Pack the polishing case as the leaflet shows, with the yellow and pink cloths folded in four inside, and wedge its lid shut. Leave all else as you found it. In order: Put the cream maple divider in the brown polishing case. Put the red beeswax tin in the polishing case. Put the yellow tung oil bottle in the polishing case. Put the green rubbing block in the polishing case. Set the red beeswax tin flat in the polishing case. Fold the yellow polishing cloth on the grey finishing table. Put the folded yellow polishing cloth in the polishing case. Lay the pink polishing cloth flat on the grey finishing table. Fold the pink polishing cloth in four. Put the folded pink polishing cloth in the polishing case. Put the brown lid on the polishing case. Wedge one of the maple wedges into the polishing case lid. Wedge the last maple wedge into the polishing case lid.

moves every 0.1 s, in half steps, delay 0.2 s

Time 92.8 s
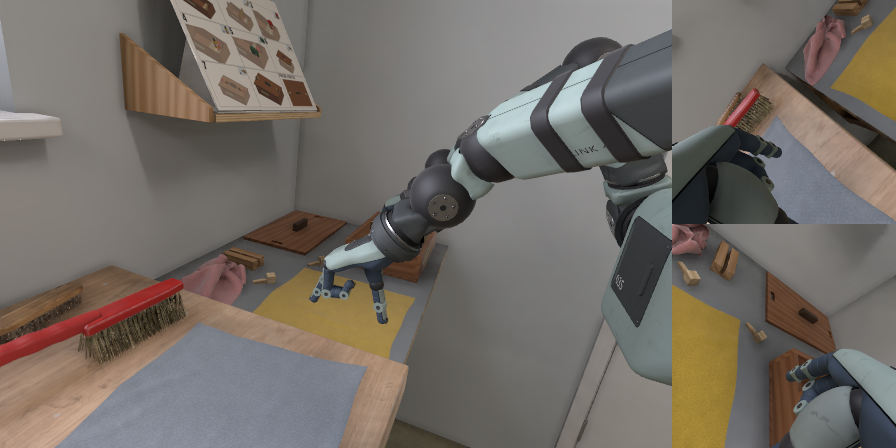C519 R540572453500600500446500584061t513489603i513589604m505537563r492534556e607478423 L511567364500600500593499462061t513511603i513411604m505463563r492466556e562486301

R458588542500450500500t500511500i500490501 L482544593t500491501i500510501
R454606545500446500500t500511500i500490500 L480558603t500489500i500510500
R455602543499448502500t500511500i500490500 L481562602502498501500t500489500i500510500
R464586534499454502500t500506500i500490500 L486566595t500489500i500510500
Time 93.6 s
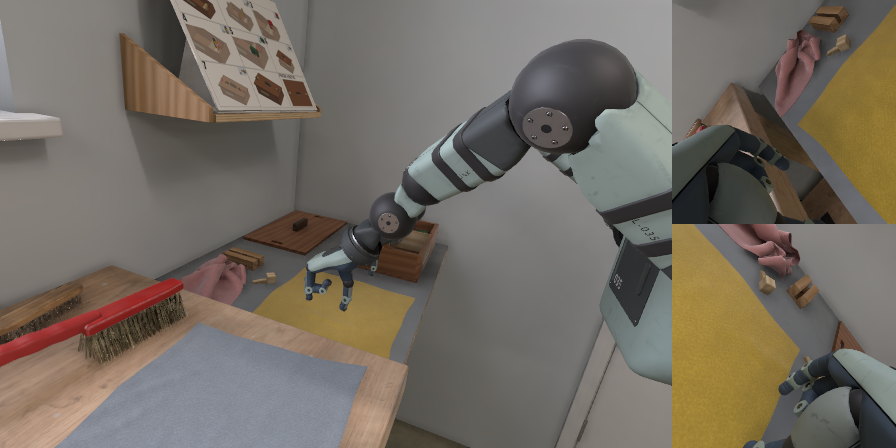C519 R525601467500600500408500540031t513510604i513570605m505537562r492534556e593499447 L504587398500600500593499463033t513492604i513430605m505463563r492466556e550497338

Rt500504500i500494500m500499500r500500499 L496554527t500499500i500502500
Rt500496500i500502500m500500501r500500501 L498528513i500496500r500500501
Rt500498500i500502500
Lm501500500
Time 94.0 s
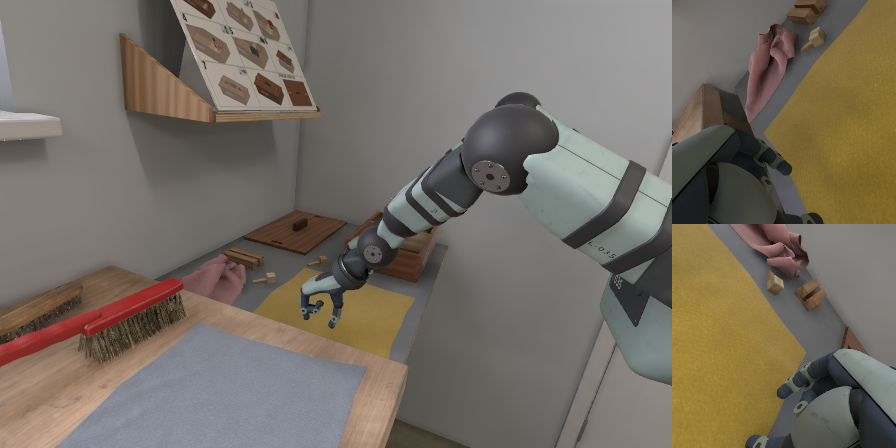C519 R524603468500600500407500537025t513513604i513565605m505536562r492534555e592501448 L502603409500600500593500463028t512489604i513434605m505463562r492466555e547510351

hold
hold
hold
hold
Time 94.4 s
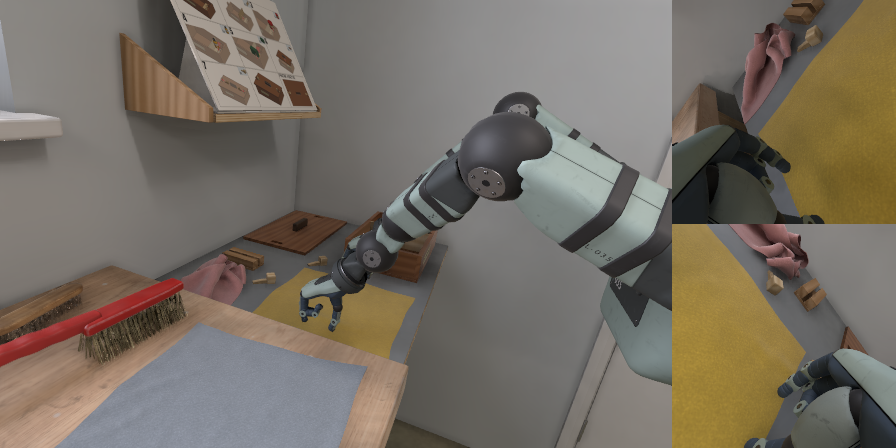C519 R524603468500600500407500537028t513512604i513568605m505536563r492534556e592501448 L502604409500600500593500463029t513489604i513432605m505463562r492466556e547510351

R501498498 L502496496
hold
R502498496
hold
R501498498
R500508500 L499510497
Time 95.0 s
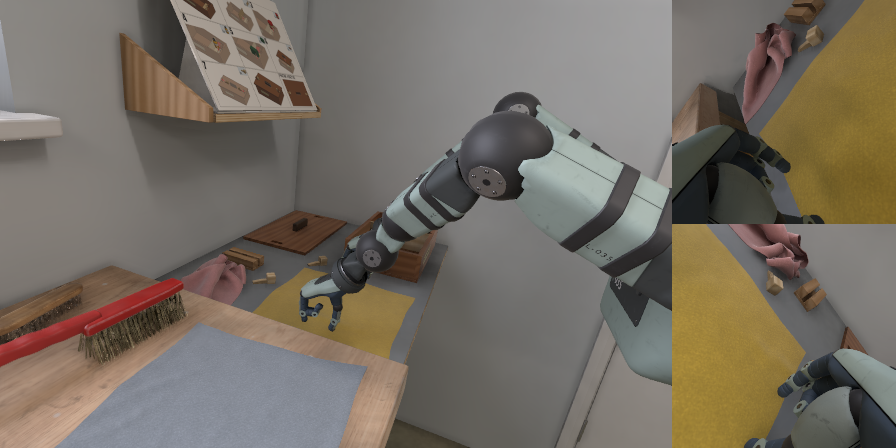C519 R524603467500600500407500537028t513511604i513568605m505537563r492534556e592501448 L502604409500600500593500463029t513489604i513432605m506463562r492466556e547510350

R497524501499500502500 L494528495
R497532501 L493536497501498498500
R500528500 L495528497
R501520498 L499520497
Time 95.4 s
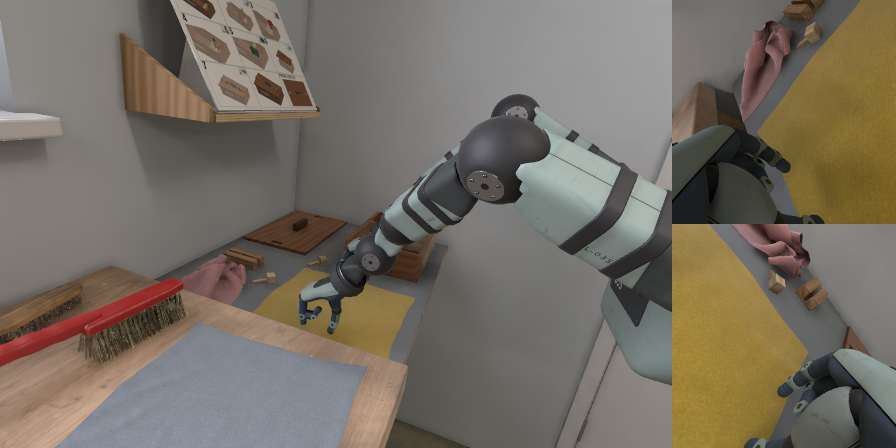C519 R524606468500600500407500537028t513511604i513568605m505537563r492534556e591504449 L501607408500600500593500463029t513489604i513432605m506463562r492466556e546514351

R501514498 L502514496e493520501
R504510497 L504510497e494516499
R504510497
L501510498i499501501
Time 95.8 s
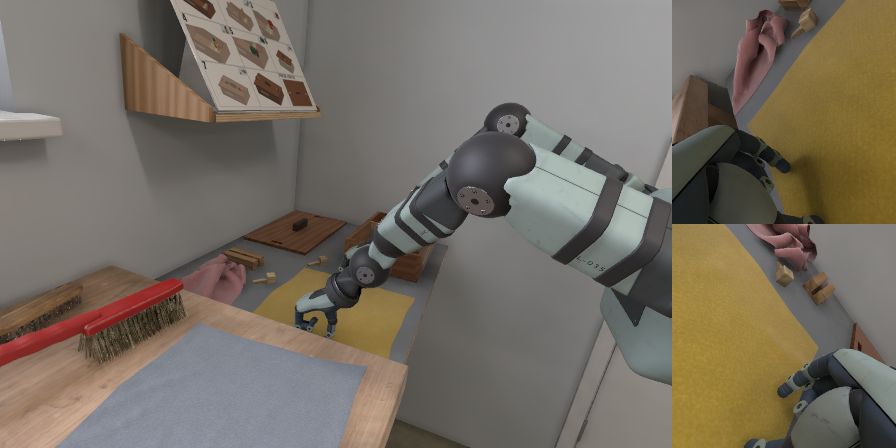C519 R523609468499600500407499537028t512511604i513567605m505537563r492534556e589507449 L500611408500600501593500464029t513489604i513432605m506463562r492466556e544516351

hold
hold
Rt500504500i500496500 Lt500496500i500503500
Rt500505500i500495500 L502510496498500499500t500495500i500505500
hold
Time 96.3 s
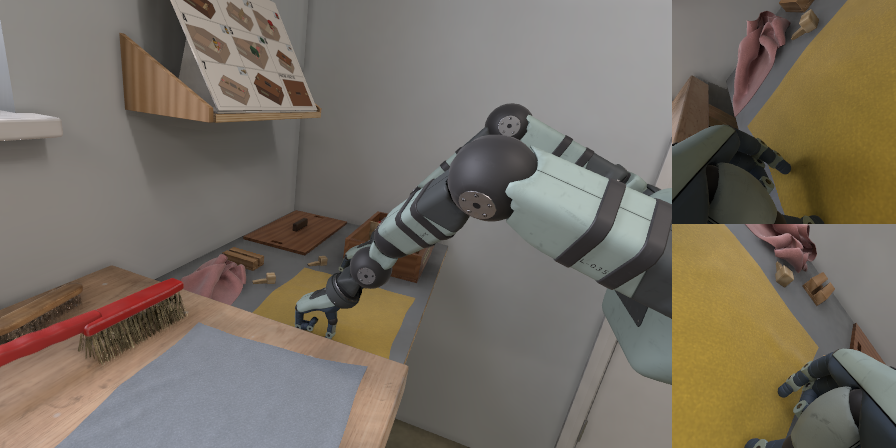C519 R523610468499600500407499537028t512512604i512567605m505537563r492534556e589507449 L500611408500600501593501464028t512489604i512433606m506463562r492466556e544516351

Ri500495500 Lt500495500i500505500
Rt501505500i501495500 Li500506500
L504512497t500495500i500506500
Ri501495500 Li500506500
Ri500496500 Li501507500
Rt501504500i500496500 Lt501495500i501508500
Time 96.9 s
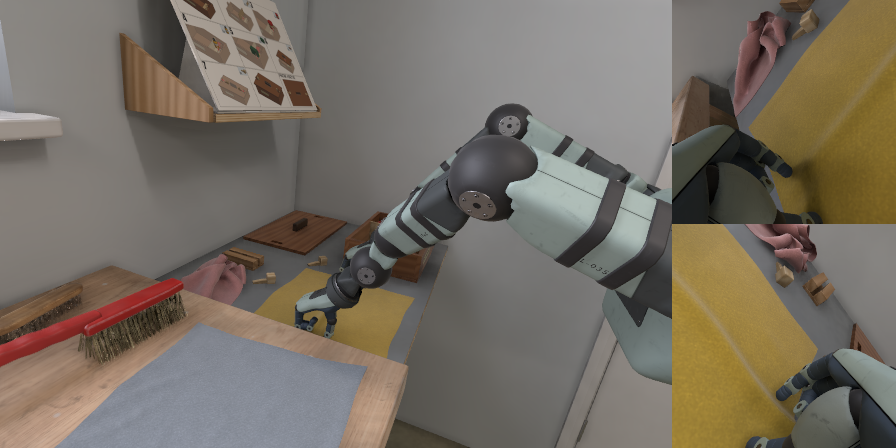C519 R523609468499600500407499537023t512514604i513563605m505537563r492534556e589507449 L500611408499600501593501464023t512486604i512438606m506463562r492466556e544516351

Rt501505500i500496500
Ri500496500 Lt501495500i501508499
Ri500496500 Lt500496500i500503499
Rt500505500i500495500 Lt500496500
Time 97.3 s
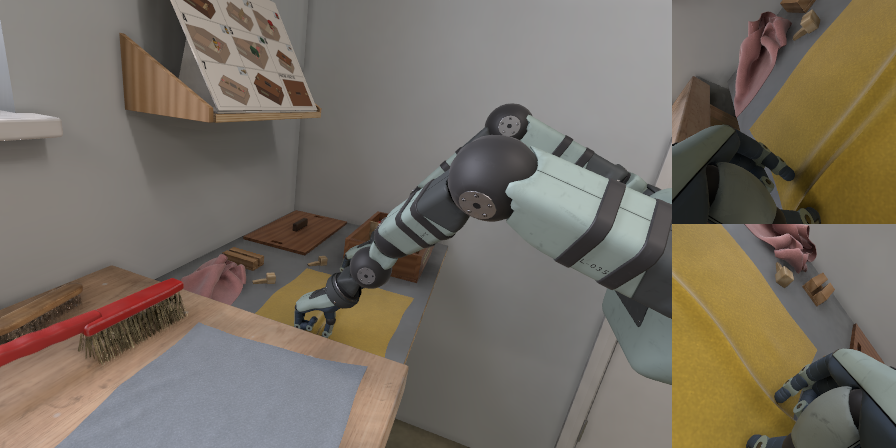C519 R523609468499600500407499537020t512515604i513560605m505536563r492534556e589507449 L500611408499600501593501464017t513482604i512442606m506463562r492466556e544516351

Ri500495500 Lt500496500
Rt500505500i500495500 Lt500495500
Rt500505500i500494500
Rt500505500i500494500 Lt500494500
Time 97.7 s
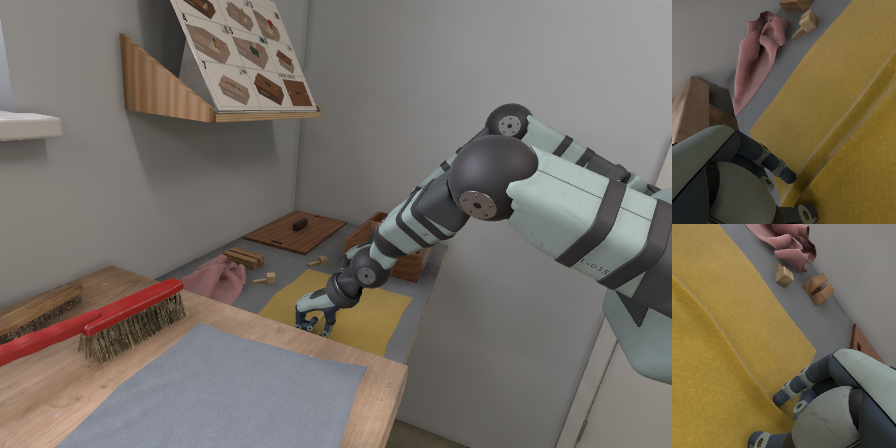C519 R523609468499600500407499537017t512518604i513557605m505536563r492534556e589507449 L500611408500600501593501464014t512480605i512444605m506463562r492466556e544516351

Rt501505500i501494500 Lt501495499i501504499
Rt501505500i501493500 Lt501490498i501510498m500500498r500500498
Rt500505500i501493500 Lt502485496i502514496m500500497
Rt500505500i501492499 Li502512496r500500497
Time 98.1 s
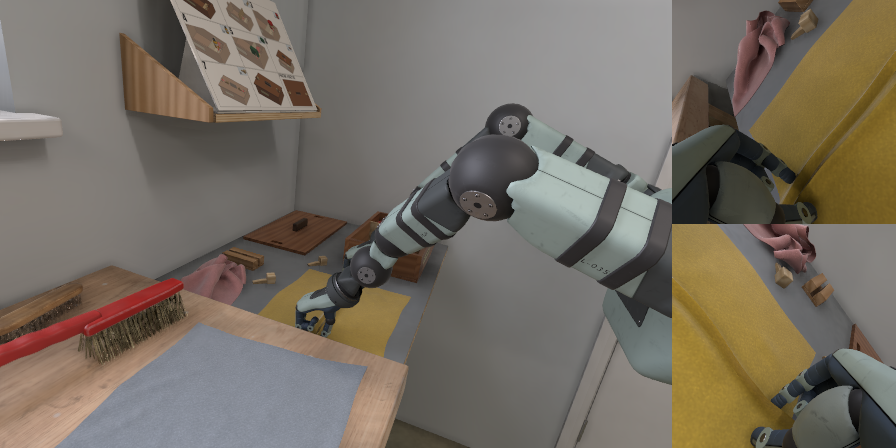C519 R523609468499600500407499537010t512522605i513552606m505537563r492534556e589507449 L500611408500600500593500464010t512477605i513446605m506463562r492466556e544516351

Rt500505500i501496499 Lt501490497i501508497m500500497
Rt500505500 Lt501493498m500500497r500500498
R505512498t500506500 Lr500500498
Rt500506499 Lt501493498m500500497r500500498
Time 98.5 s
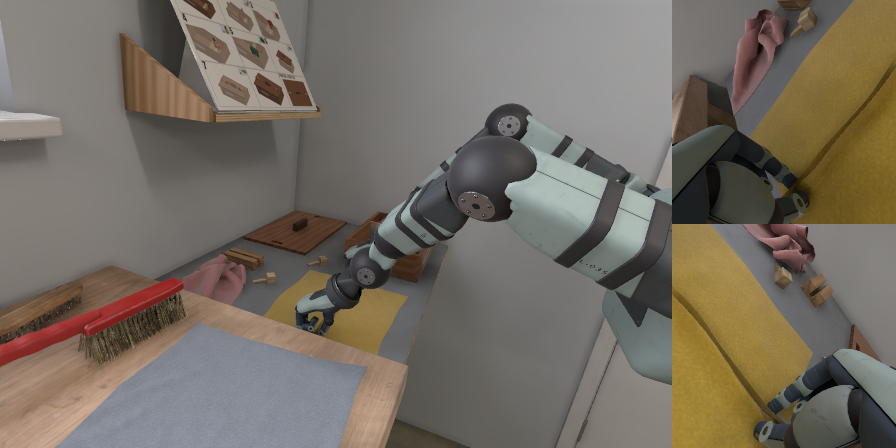C519 R523609468498600500407498537003t512526605i513548606m505537563r492534556e589507449 L500611408500600500593500464000t513469602i514455602m506463559r492466553e544517352

Ri501494498m500500499r500500499 Lt501492498i501506498r500500498
Rt501510496i502488496m500500498r500500498 Li501507498m500500498r500500498
Rt502514495i503483494m500500497r500500497 Lm500500498r500499498
R500494500t502514495i502484494 L498490499m500500498r500499498
R492462503m500500497r500500498 L490460502t501491497i501508497r500499498
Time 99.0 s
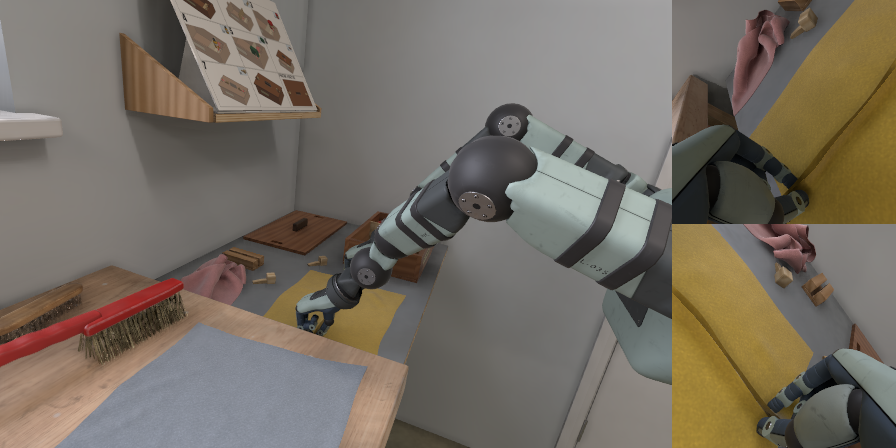C519 R523609468499600500407499537000t512531604i514547605m505537562r492534555e589507449 L500611408500600500593500464000t513468603i514455603m506463555r492466550e544517352

R481426507m500500497r500500498 L481424507m500499498
R479404508r500500498 L480404506r500499499
R476398509m500500497r500500498 L475400506
R468402511r500500498 L466404511t501490497r500499499
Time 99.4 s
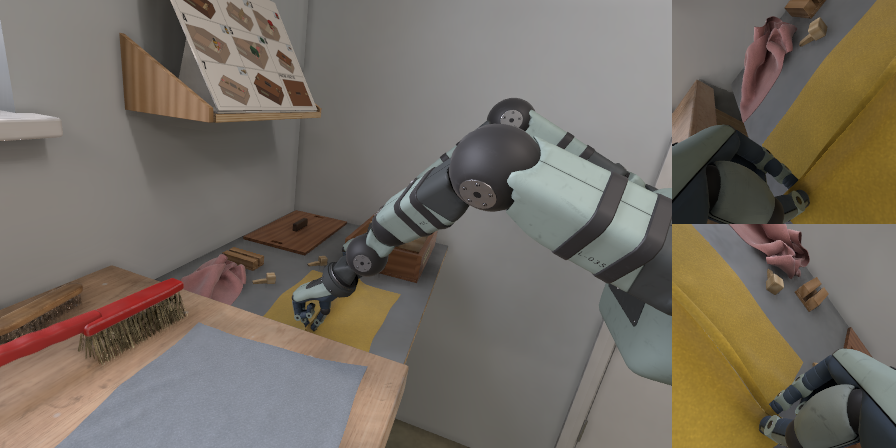C519 R520600469500600500407500537000t511532604i514544605m505537558r492534552e593500447 L497601409500600500593500464000t513468603i514455603m506462553r492465548e547509350

R463410513m500500497r500500498 L465410514
R467420513r500500498 L468418511i501508497
R495450502m500500498r500501498 L496450500i501509497
R538500485m500501498 L539502483i502509497
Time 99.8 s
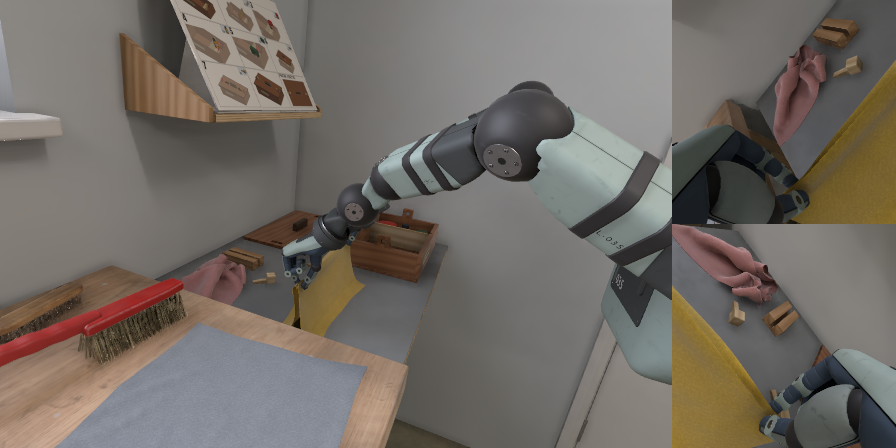C519 R513580472500600500407500537000t511532604i514544605m505537555r492534550e596495445 L490581412500600500593500464000t513468603i514455604m506462552r491464547e551503351

R568536473 L567538472t501490496
R576550470r500501499 L574550469t501489496i502510496e490496473
R573554473 L574554471
R570558473r500501499 L569558471
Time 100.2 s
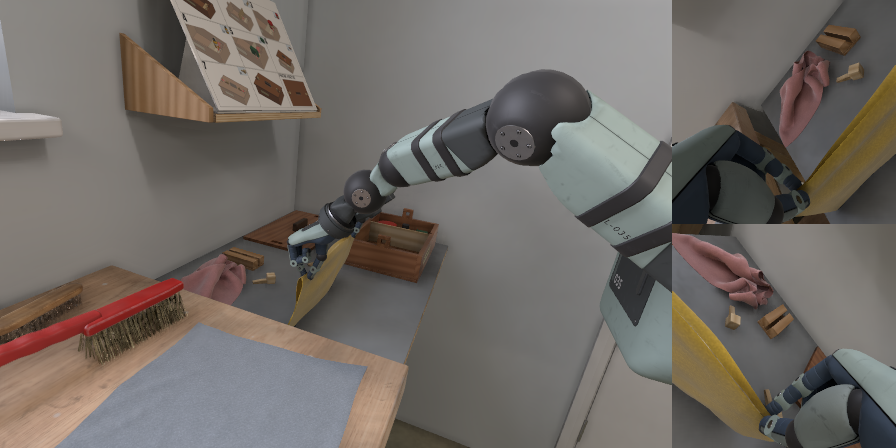C519 R519579469500600500407500537000t511532604i514544605m505538553r492535548e599491445 L496581410500600500593500464000t513468604i515455604m506462552r491464547e551500347

R567560474 L566562472
R565562475 L564562473
R559560477 L558560476
R551558480 L550558479
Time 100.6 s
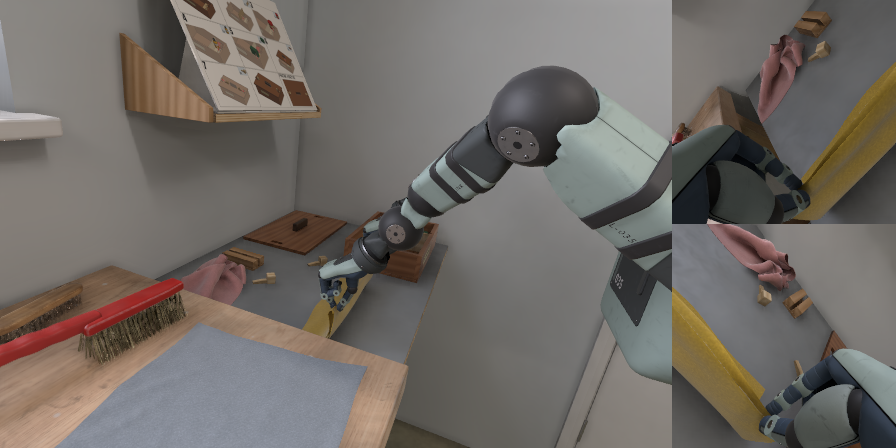C519 R536593463499600500407499536000t511532604i514544605m505538553r492536547e601490446 L513595403500600500593500464000t513468604i515456604m506462552r491464547e549501345

R543556485 L542556482
R535552488 L535552486
R525536490 L525538490
R513516495
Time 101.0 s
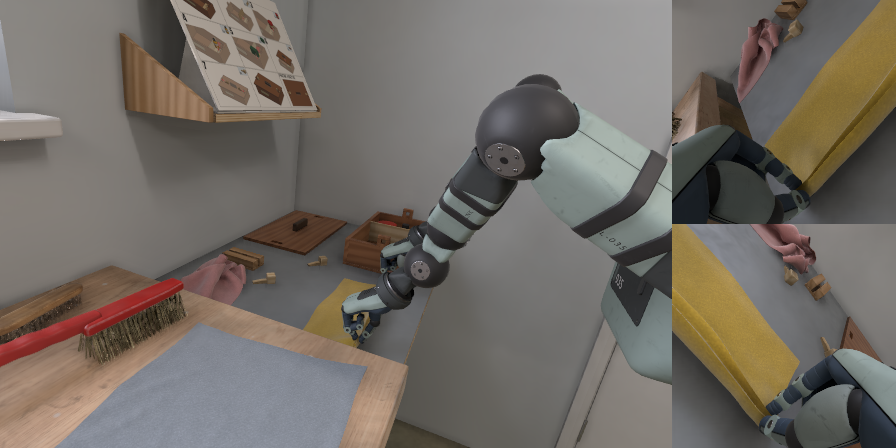C519 R546606459499600500407500536000t511532604i514544605m505538553r492536547e597495448 L522607399500600500593500464000t513468604i515456604m506462552r491464547e548506348

L504502497
hold
hold
R507500494t503511496i502489495 L506498496t501491497i501508497m500500501r500500501
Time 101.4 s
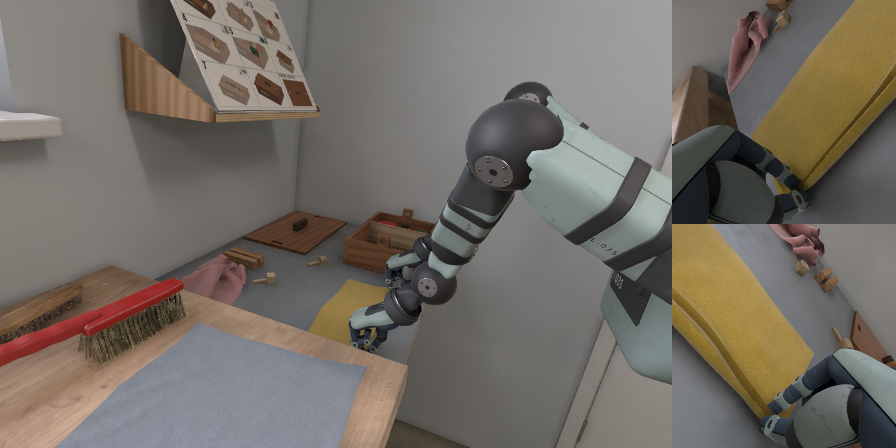C519 R548609458499600500407499536000t511532604i514544605m505538553r492536547e596496448 L525611398500600500593500464000t513468604i515456604m506462552r491464547e547507349

R514498493t502503498i500498498m500499504r500499503 L514498493t500499499i499499500m500501504r500501504
R520498492t501493500i499510500m500498505r500500506 L518498491t499508500i498490501m499501506r500502507
R519496493t501489500i498513500m500499505r500498508 L520498492t499511501i498487501m500502506r500500506
R517496492t501488501i499514500 L517496492t499511501i498487501m500500503r500500505
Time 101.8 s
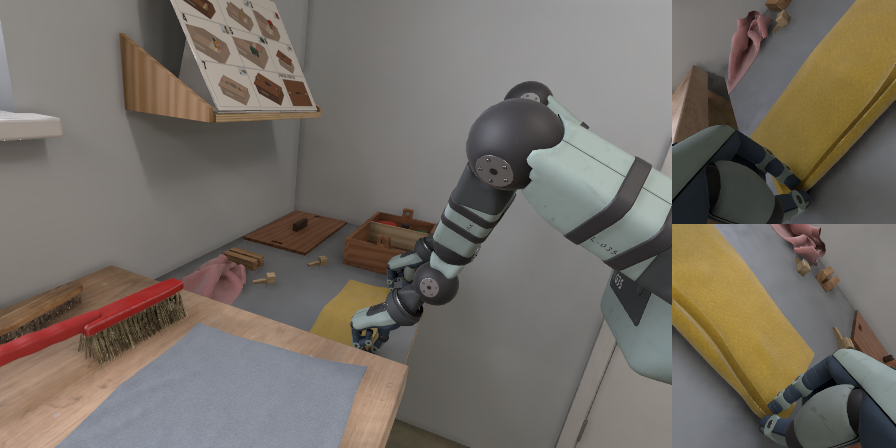C519 R550609458500600500407500536000t512532604i514545605m505537555r492535548e597495448 L526611398500600500593500464000t513469603i514455604m506463554r492465549e548507349

R515496492t500493501i499508501m500500502 L519496493t500506501i499493501m500500502r500501503
R518496491i500503500m500500502 L519498493i500498500m500500502r500501502
R517496492 L517498492
R512498494i500499500m500500502 L512498494i500501500m500500502
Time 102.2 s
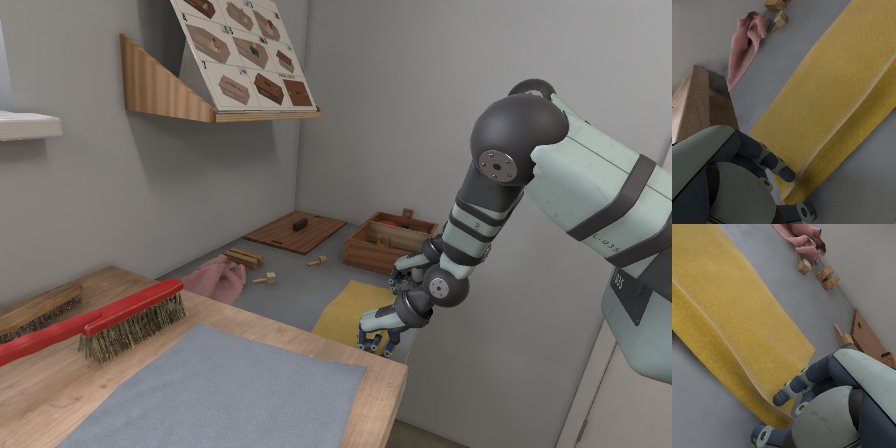C519 R553609456500600500407500536014t513520604i513559605m505536559r492534555e598494448 L530610396500600500593500464014t512479604i512442605m506463559r492466555e549505350

Rt500501500m500500502 Lm500500502
hold
Rm500501502
R501494498t500498500i500501500 L501494498t500501500i500499500
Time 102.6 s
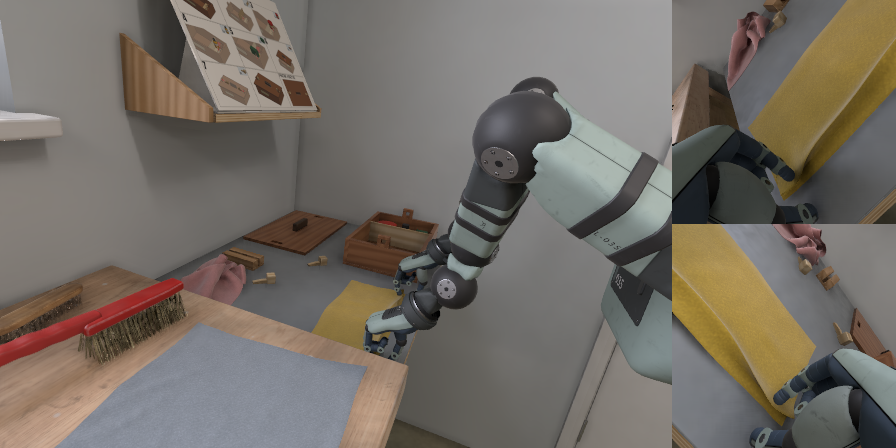C519 R555608456500600500407500536014t512521605i513558605m505536561r492534555e598494448 L531610396500600500593500464014t512480605i513442605m506464562r492466556e549505350

R501464498t500495500i500505500 L501468498t500505500i500495500e502482481
R495434496500494500500t500491500i500508500 L504440502500504500500t500508500i500492500e510464469
R477432487500474500500t500492500i500508500 L508436517500524500500t500508500i500492500
R457448478500450500500 L510446536500546500500
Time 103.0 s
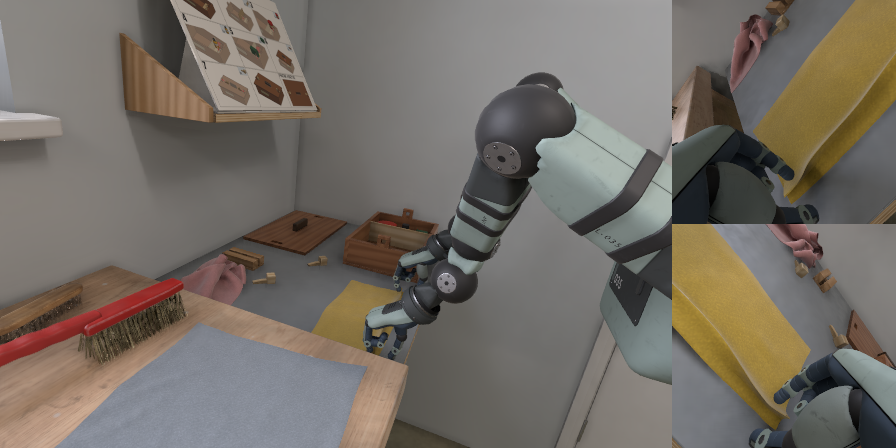C519 R554604456500600500407500536018t512518605i513561605m505537563r492534555e600491447 L531606396500600500593500464018t512482605i513440605m506464562r492466556e549504349

R444472473500438500500 L507468550500558500500
R439490474500434500500 L506486554500562500500
R440500472500436500500 L506498552500562500500
R443500471500434500500 L509498551502560501500
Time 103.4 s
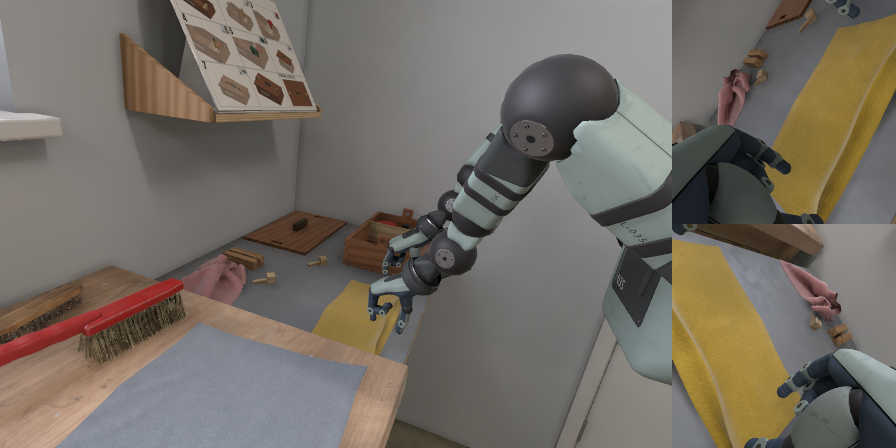C519 R544595450500600500400500494028t512512605i513567605m505537563r492534555e606488451 L533596406500600500572499431027t512488605i513433605m506464562r492466556e549498339

R446500470500434500500 L512500550502560501500
R445500472499436502500 L511504547500562500500
R443502471499436502500 L510512549500562500500
R443506471500436500500 L508518548502558501500
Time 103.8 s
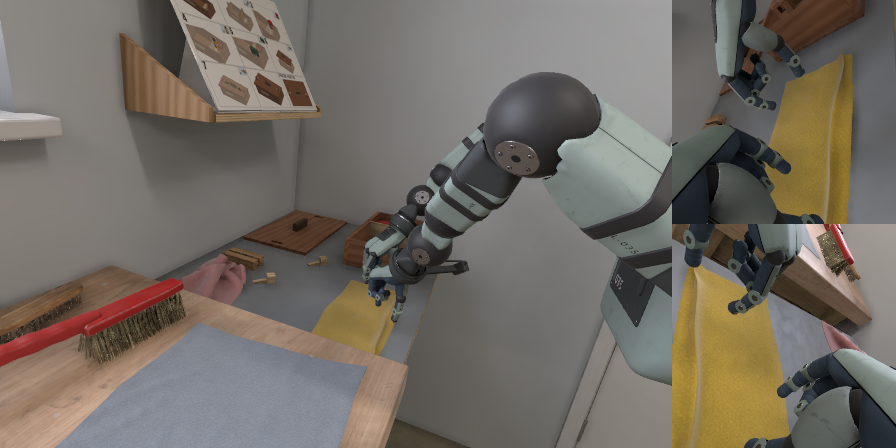C519 R531595445500600500414500449028t512512605i513567605m505537563r492534555e599497453 L535597417500600500535499406027t512488605i513433605m506464562r492466556e546503339

R444512469500434500500 L508522539502548501500
R446518470498438499500 L507520528500534500500
R457522475500448500500 L505512513500518500500
R470522484500462500500 L503502504
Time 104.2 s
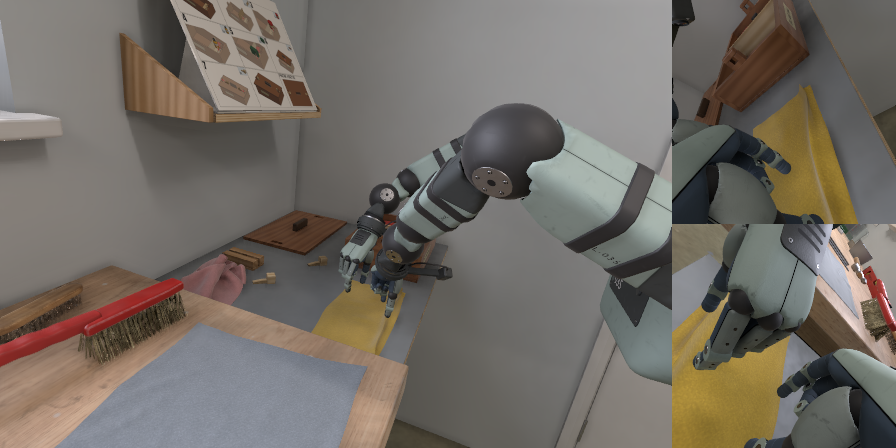C519 R520597440500600500443500418028t512512605i513567605m505537563r492534555e591508453 L536601425500600500502500400027t512488605i513433605m506464562r492466556e545508344

R485512490500480500500
hold
hold
hold
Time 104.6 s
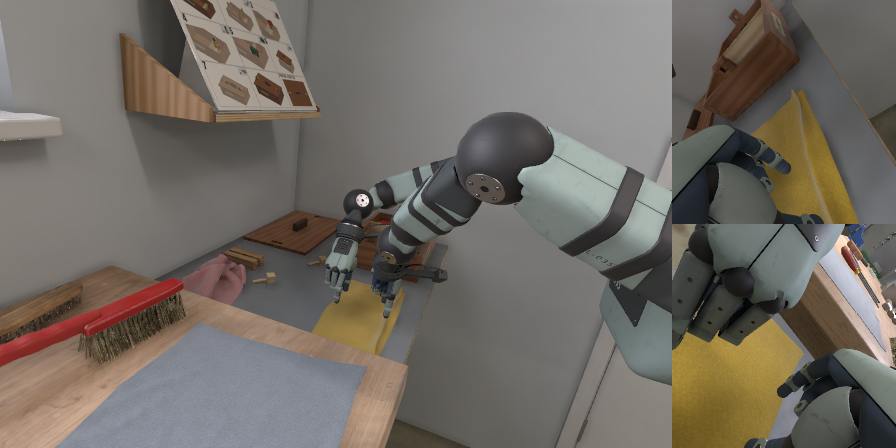C519 R514601437501600500463500407028t512512605i513567605m505537563r492534555e584526453 L536602426500600500497500400027t512488605i513433605m506464562r492466556e545510346

hold
hold
R505520498 L501520498
R505538498501500503500 L501540498502502501500
R505540498 L501542498
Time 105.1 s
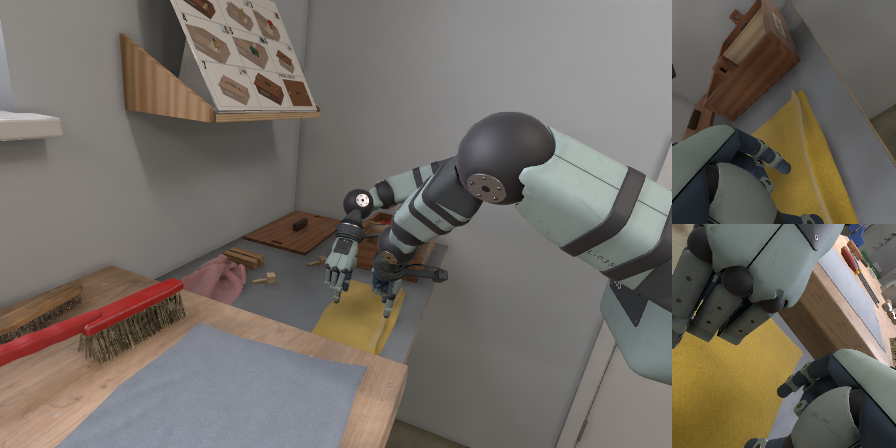C519 R514601437500600500463500407028t512512605i513567605m505537563r492534555e584527453 L536602426500600500498500400027t512488605i513433605m506464562r492466556e545511346

R504528497 L501530498
R504520497 L501520498e492524503
R504516497 L504516497
hold
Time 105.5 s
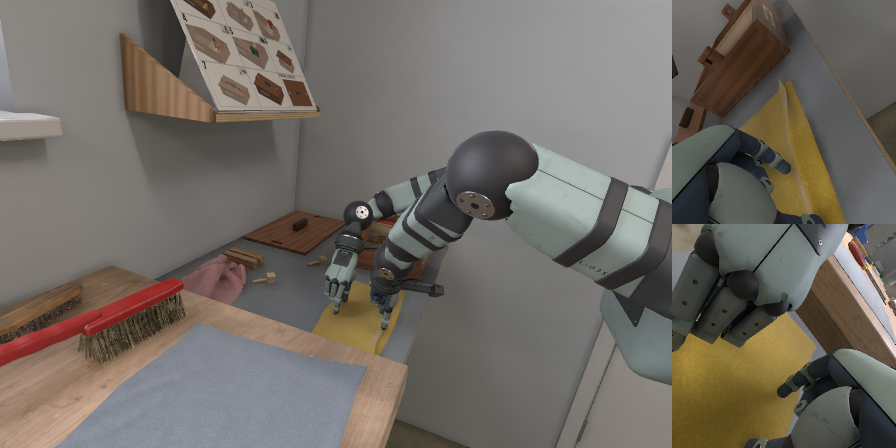C519 R514609437499600500463500407028t512512605i513567605m505537563r492534555e583531453 L536610426500600500497500400027t512488605i513433605m506464562r492466556e543516348

R504510500501500498500 L501508498
hold
Lt501500500i500499500
hold
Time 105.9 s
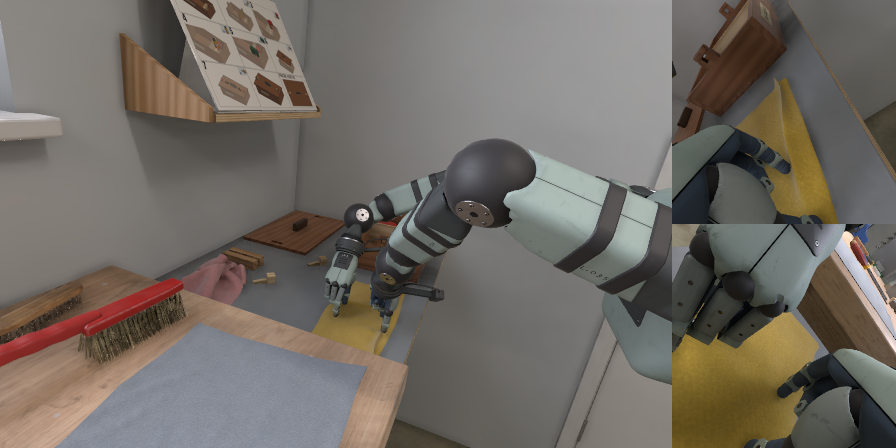C519 R514609437499600500463500407028t512511605i513567605m505537563r492534555e583532453 L536611426500600501497501400028t512489604i513433605m506464562r492466556e543517348

Rt501500500i500501500 L501506498498500499500t502500500
hold
hold
Li500498500
hold
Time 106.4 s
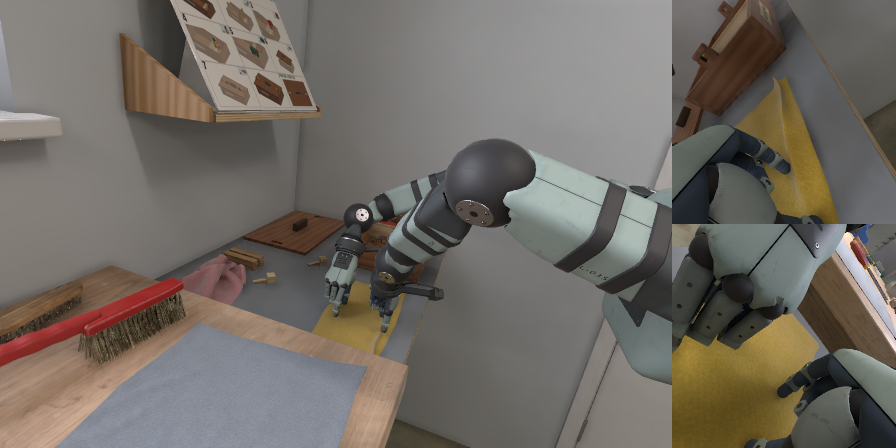C519 R514609437499600500463500407028t512511604i513567605m505537563r492534555e583532453 L536611426500600500497500400028t512489604i513433605m506464562r492466556e543517348

hold
Rt500504500i500497500 Lt501496500i500503500
Rt500505500i500495500 L502506496t501495500i500505500
hold
Rt500505500i500495500 Lt500495500i500505500
Rt500505500i500495500 Lt500495500i500505500
Li500505500
Rt500505500i500495500 Lt500496500i500505500
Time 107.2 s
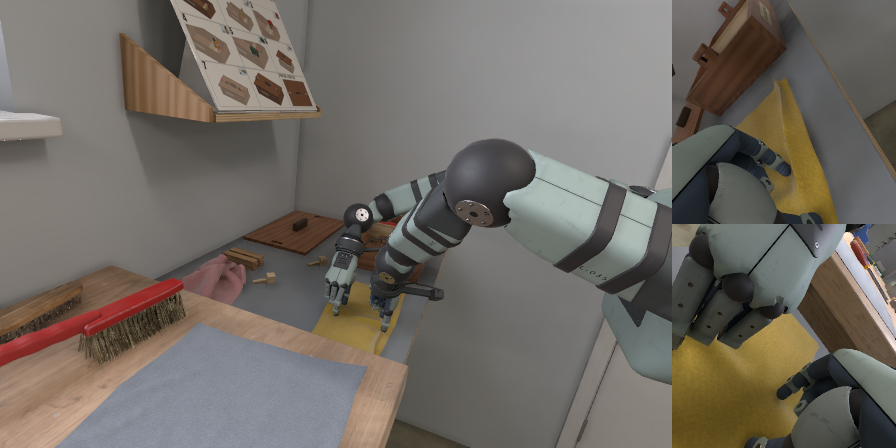C519 R514609437499600500463500407026t512513605i512565605m505537563r492534555e583532452 L536611426500600500497500400024t512487604i512436605m506464562r492466556e543517348

Rt500505500i500495500 Lt501496500i501506500
Lt501495500i501506500
Rt500505500i501495500 Li501507500
Rt500505500i501495500 Lt500495500i500507500
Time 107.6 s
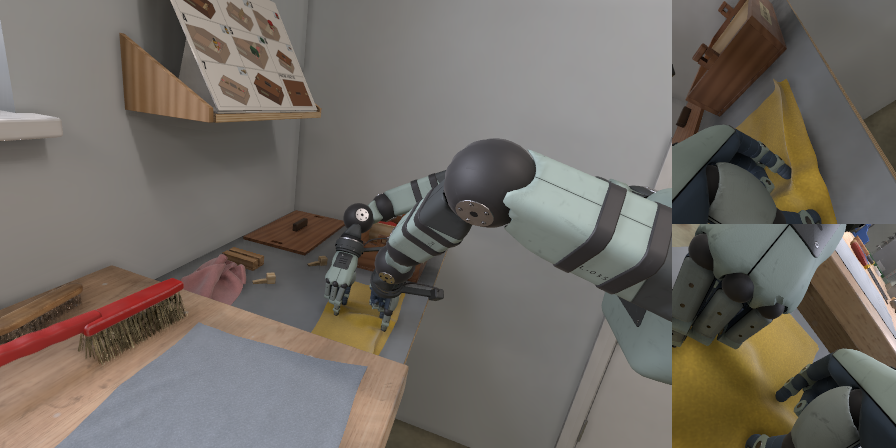C519 R514609437499600500463500407022t513515605i512562605m505537563r492534555e583532452 L536611426500600500497500400020t512484604i512439606m506464562r492466556e543517348

Rt500506500i501495500 Lt500495500i501507500
Rt500506500i500495500 Lt500495500i501508499
Rt500506500i500494500 Lt500495500i501509499
Rt499507500i500494500 Lt500495500i501509499
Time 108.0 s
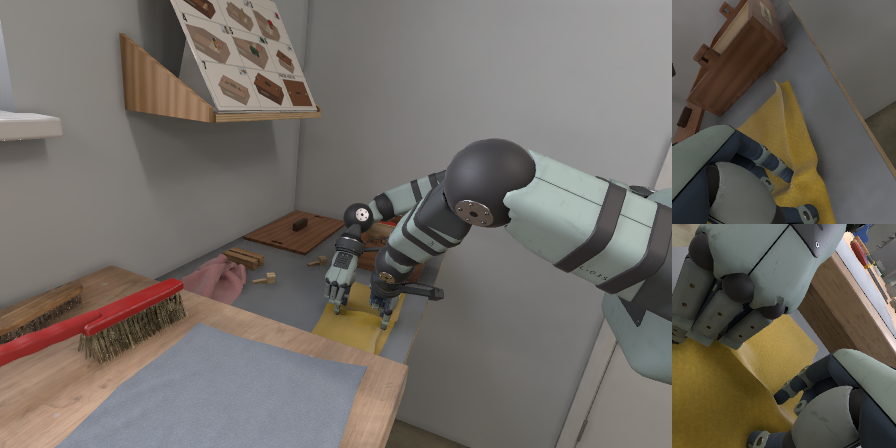C519 R514609437499600500463500407017t513518605i513558605m505537563r492534555e583532452 L536611426500600501497500400013t513479605i512444606m506464562r492466556e543517348

Rt499507500i500494500 Lt500495500
Rt499507499i501493500 Lt500495500i501508500
Rt499503499i501494500 Lt500494500i500503499
Ri501493500 Lt500494500i500502499
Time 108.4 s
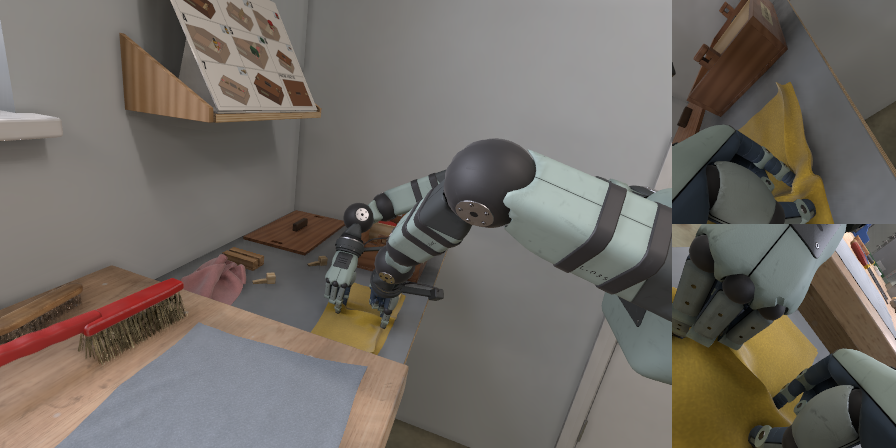C519 R514609437499600500463500407010t514522606i513552606m505537563r492534555e583532452 L536611426500600501497501400006t513475605i513449606m506464562r492466556e543517348

Ri501493499 Lt500494499i500501498
Ri501492499 Lt500493499
R505512503t499501500i501496499 Lt500493499
Rt499507498i501492497m500500499r500500499
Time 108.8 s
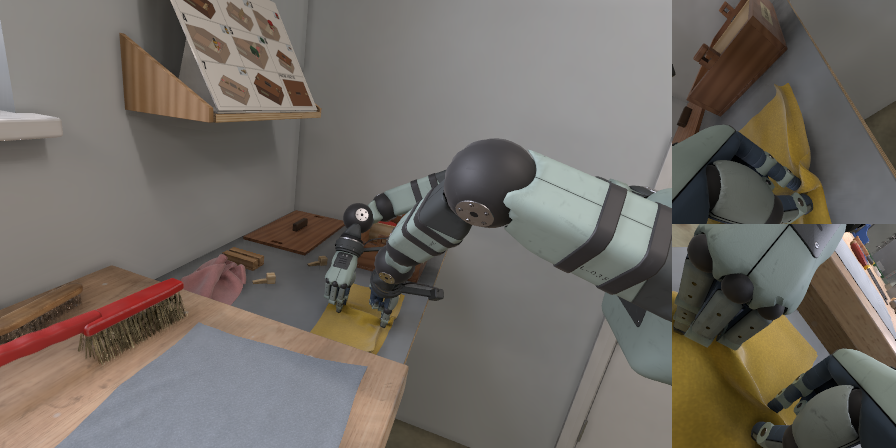C519 R514609436499600500463500407005t514524605i513547606m505537563r492534555e583532452 L536611426500600500497500400001t513471605i513451607m506464562r492466556e543517348

Rt500513496i502488495m500500497r500500497 Lt500494500
Rt501515496i503486494 L501508498i500501500
Rt500513496m500500497
Rm500500497r500500498 Lt501492497i501508498r500500499
